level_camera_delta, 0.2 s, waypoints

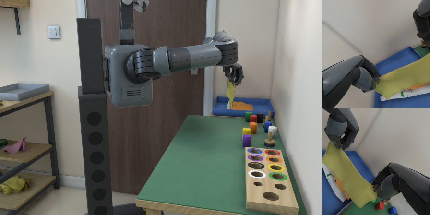R 370 275 1494, 15 99 -2, 98 -14 12, 0, tips 16 46 120, 24 56 125, 6 56 124, -13 51 121. L 391 276 1673, 13 99 4, -99 13 -2, 0, tips 16 -48 120, 25 -58 124, 6 -58 124, -13 -53 121. Base. Camera 1220, 0 26 97, 100 1 0

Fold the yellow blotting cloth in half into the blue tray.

R500502526499503500500t507530482i498477489m500489495r500500500 L512501524501502499500t506472483i498522490m500511495r500500500 B500500500
